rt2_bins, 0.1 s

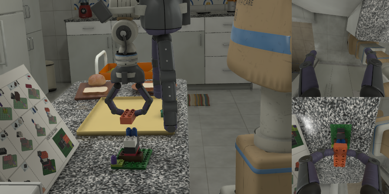R 378 -131 129, 0 -1 -100, -97 24 0, 26, tips 0 -22 129, 0 20 130. L 334 426 323, 0 0 -100, 0 -100 0, 126, tips 0 75 146, 0 -74 147. Base. Camera 383 944 473, -5 -96 -26, -100 6 -4

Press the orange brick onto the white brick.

0 129 133 121 129 127 130 233 128 128 128 128 128 128 128 128 128 128 128 128 0 128 128 128 128 128 128 128 128 128
